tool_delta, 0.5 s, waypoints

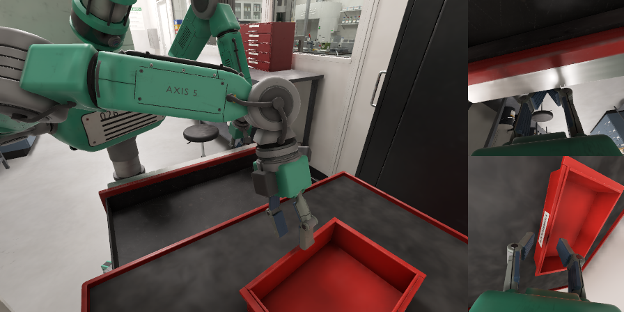R 95 298 262, 21 94 -28, 56 -35 -75, 42. L 3 429 822, -15 96 25, -87 0 -50, 0. Base. Camera 486, -1 49 87, 100 1 0

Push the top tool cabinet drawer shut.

R442461431501500500528 L613499466500516500500 B500500500
